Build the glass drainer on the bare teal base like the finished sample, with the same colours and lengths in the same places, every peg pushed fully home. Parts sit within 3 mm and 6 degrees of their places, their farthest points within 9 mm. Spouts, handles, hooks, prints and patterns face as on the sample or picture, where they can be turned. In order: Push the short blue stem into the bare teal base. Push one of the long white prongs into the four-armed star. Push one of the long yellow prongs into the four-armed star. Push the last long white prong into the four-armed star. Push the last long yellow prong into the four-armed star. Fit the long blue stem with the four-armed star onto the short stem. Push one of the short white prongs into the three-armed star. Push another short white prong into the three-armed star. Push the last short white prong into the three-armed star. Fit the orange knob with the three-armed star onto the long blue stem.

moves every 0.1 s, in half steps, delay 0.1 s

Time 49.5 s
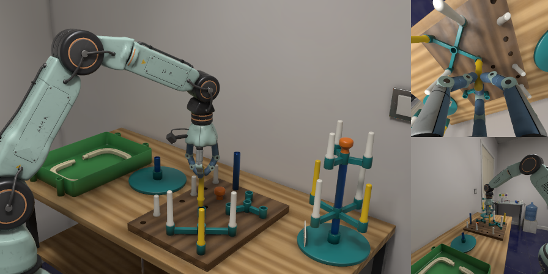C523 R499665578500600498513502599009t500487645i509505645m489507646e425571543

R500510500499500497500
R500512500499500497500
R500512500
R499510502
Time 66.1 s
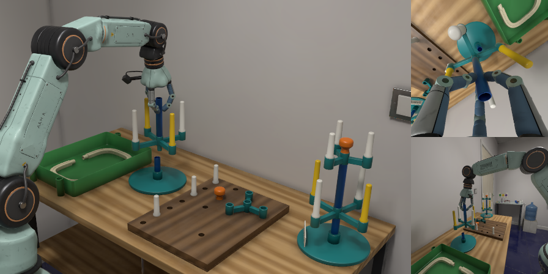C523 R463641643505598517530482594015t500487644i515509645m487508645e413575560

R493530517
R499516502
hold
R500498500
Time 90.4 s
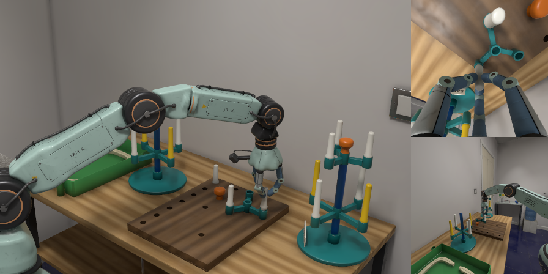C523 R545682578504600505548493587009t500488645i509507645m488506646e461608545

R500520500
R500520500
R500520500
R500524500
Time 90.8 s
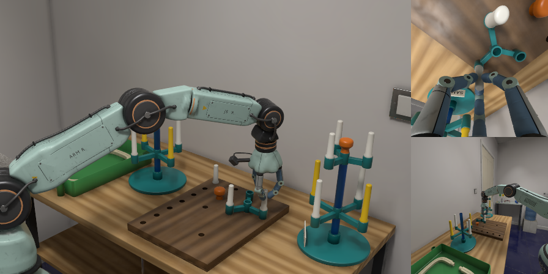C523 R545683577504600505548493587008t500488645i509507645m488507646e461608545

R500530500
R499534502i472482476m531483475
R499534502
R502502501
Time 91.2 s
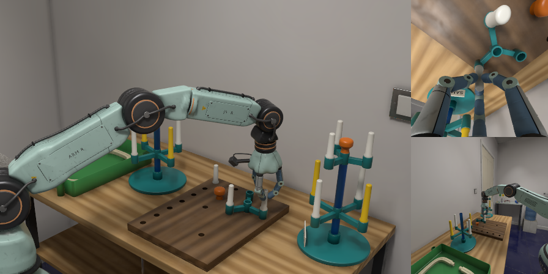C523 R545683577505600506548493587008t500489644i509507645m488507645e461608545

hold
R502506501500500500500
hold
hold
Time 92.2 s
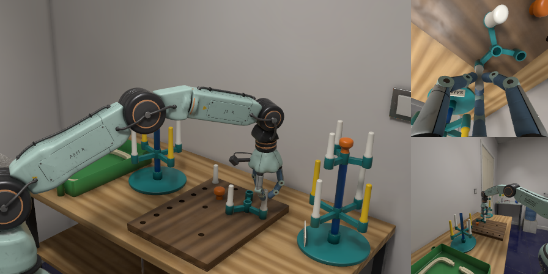C523 R545683578504600505548493587013t500486645i511508646m486508646e461608545

R499468502t500490501i510505501m492505500
R494462511502502501500t500493501i508504501m494504500
R486468525t500497501i504502501m497502501
R472474546501504498500
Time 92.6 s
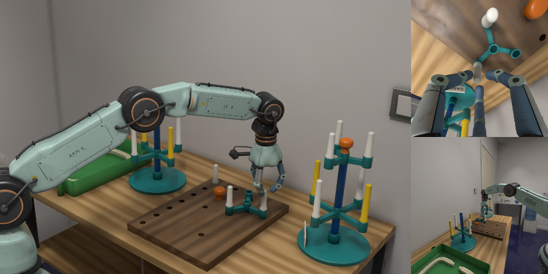C523 R544677579504600506549493587031t500477646i520512646m479512646e460606546

R461478567502506496500
R451484580503508499500
R449490584503510499500
R448494586504510497500
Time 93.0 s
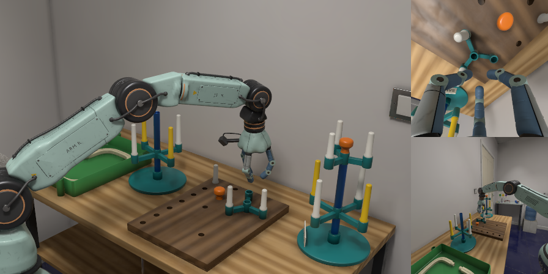C523 R535673594505600507553491584032t500477646i520512647m479512647e453601553

R445496586504508497500
R447500587504508497500
R447504587504508497500
R448508586504508497500
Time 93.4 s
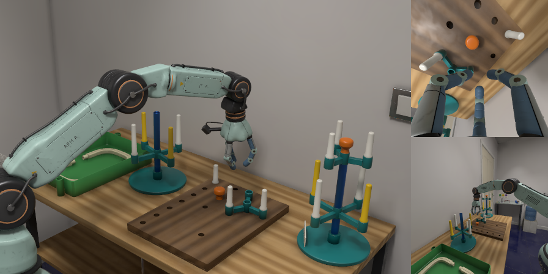C523 R524672613508599509558488580032t500477646i520512647m479512647e446599560

R449512584505508498500
R454518575504508500500
R462524564503506499500
R476526544501504498500
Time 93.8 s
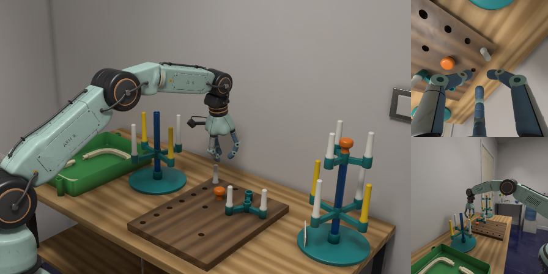C523 R514675630510599511563486576032t500477646i520512647m479512647e442602568

R489524519
R495516504
hold
R500500500
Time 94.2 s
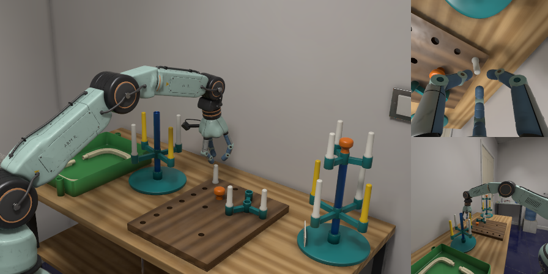C523 R511679634511599511564485576032t500477646i520512647m479512647e441604569

hold
R500504500t500504500i496497500m505497500
R500520500503502499500
R499538502t500504500i496497500m505497500
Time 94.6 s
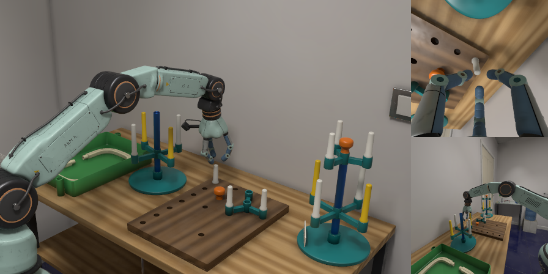C523 R511680634511599511564485576028t500478646i519511647m481511647e441604569

R500542500t500504501i496497500m505497500
R500536500t500504501i496497500m505497500
R500526500t500505500i496498500m505497500
R500516500t500506500i495498500m505497500
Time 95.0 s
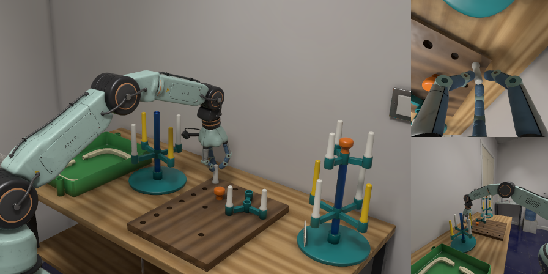C523 R511688634511599512564484575017t500483647i514508647m486508647e442606570

R500508500t500506500i495498500m505497500
R500504500t500504498i494496497m507496496
Rt500513492i482489488m519489487
R500504500t500522485i472483477m529483475
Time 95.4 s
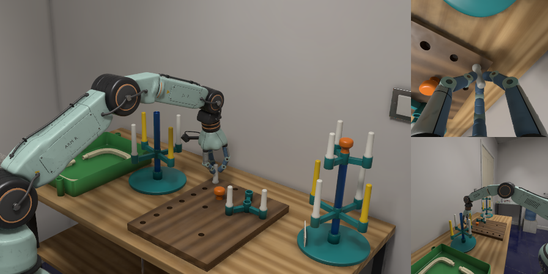C523 R511690634511599512564484575011t500487647i512507647m489507648e442606570

R500500500t500525483i469483474m531482473
R500484500t500524484i470483475
R501466498498500499500t500523485m530483475
R504448493
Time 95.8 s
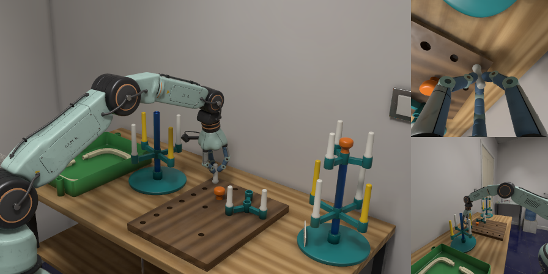C523 R511688634511599511564484575009t500488645i511507646m490506646e442605570

R512438486498504499500
R528440465497508501500
R543448446496510503500
R554462431496510503500
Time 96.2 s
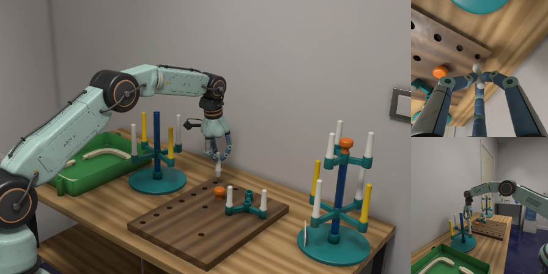C523 R516675629512599509567485573009t500488645i511507646m490506646e443602566

R559474425496510503500
R563488423496510503500
R562498425497512501500
R554506431497510501500
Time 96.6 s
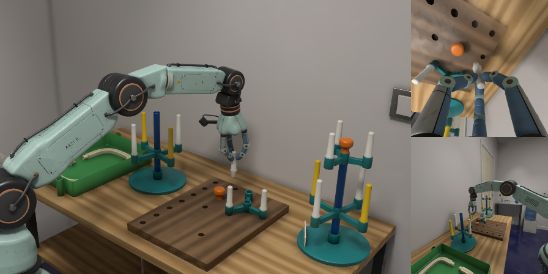C523 R528670613510599506573488568009t500488645i511507646m490506646e450604560

R542514445496508500500
R528520465497506501500
R513522484
R505514496
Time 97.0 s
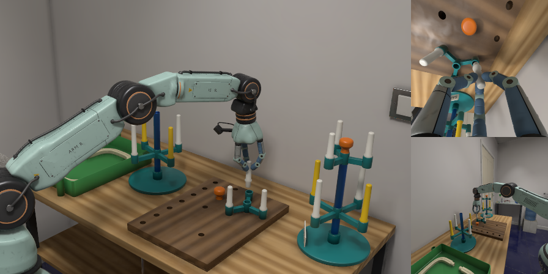C523 R536674603510599504576490564009t500488645i511507646m490506646e455607557

R500504500498500499500
R500500500
hold
R500500500
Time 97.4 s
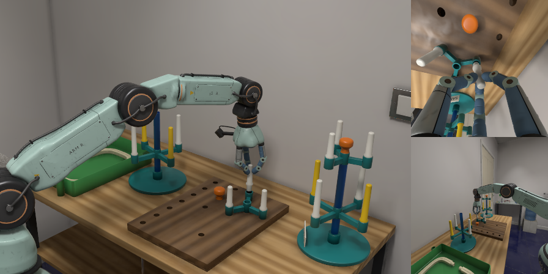C523 R537675602510599503576490564009t500488645i511507646m490506646e455608557

R500502500505500498500
R499506497510500499500
R500508496
R501510498
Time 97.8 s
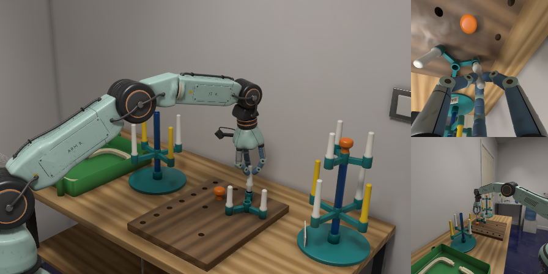C523 R536676602511599508576487563009t500488645i511507646m490506646e454605555

R501512503
R498512504
R499510502
R500510500
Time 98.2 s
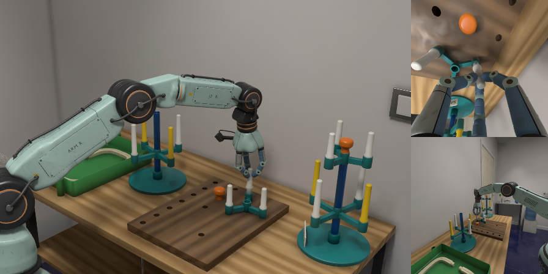C523 R536678602511599508576487563009t500488645i511507646m490506646e454605556

R502512501
R501514503
R501516503
R499518502
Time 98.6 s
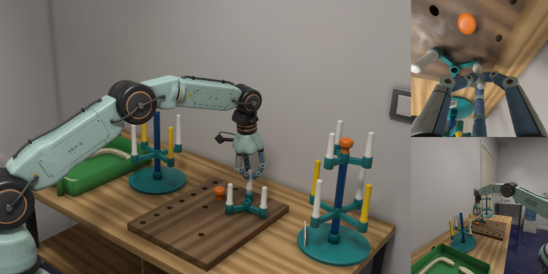C523 R537680603511599508576486563009t500488645i511507646m490506646e454606556

R499520502
R499520502
R502520501
R502522501t500522487i470483475m531484475
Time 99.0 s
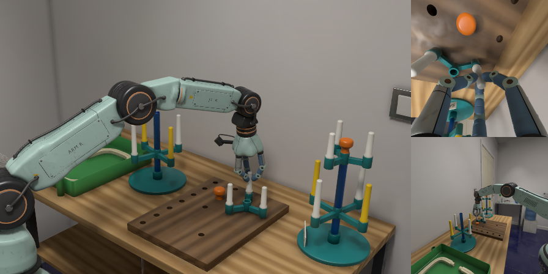C523 R536682603511599508576486563009t500488645i511507646m490506646e454607557

R500522500
R499522502
R501524503
R502530501t500523485i471483476m530482475
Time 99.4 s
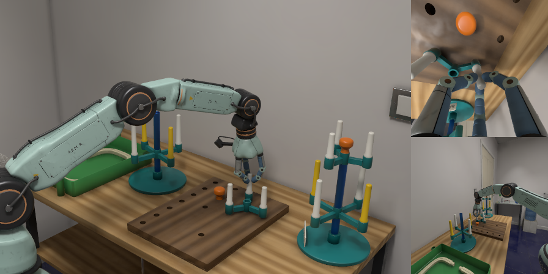C523 R536683603512599508576486563009t500488645i511507646m490506646e454607557

R502534501
R499534502
R501502503499500502500
hold
